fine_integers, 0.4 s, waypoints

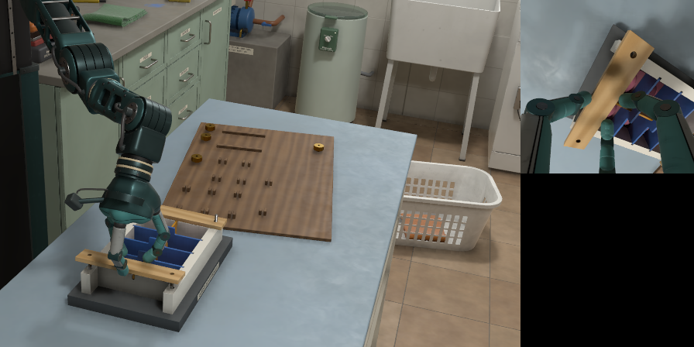R 650 -237 101, -3 5 -100, -38 92 6, 41, tips 0 -32 152, 23 13 151, -23 13 151. Base. Camera 1449 -982 800, -53 73 -44, 79 61 8
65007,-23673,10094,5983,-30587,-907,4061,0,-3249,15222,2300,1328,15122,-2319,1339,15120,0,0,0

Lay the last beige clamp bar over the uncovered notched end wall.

65022,-23672,9630,5991,-30590,-896,2596,0,-2178,14916,1540,951,14810,-1623,899,14822,-21,0,2
